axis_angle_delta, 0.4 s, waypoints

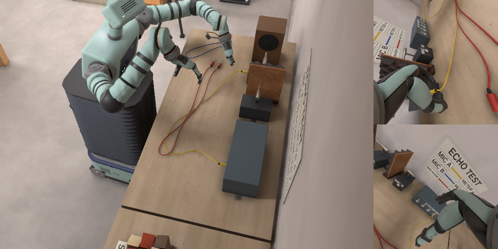R 524 -220 345, 0 0 -100, 100 0 0, 81, tips 13 -10 103, 18 89 104, 3 90 105. L 600 193 83, 25 19 -95, -51 86 4, 15, tips 15 -20 90, 14 -59 91, 6 -36 62. Base. Camera 895 -1194 1387, -23 57 -79, 94 34 -3

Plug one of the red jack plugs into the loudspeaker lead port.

right position: 0.0 0.0 0.0
left position: -3.2 1.7 -0.5; rotation: 0.10 0.01 1.00 25.2; thumb: 0.0 0.0 0.0; index: 0.0 0.0 0.0; middle: 0.0 -0.1 -0.1
base: 0.0 0.0 0.0
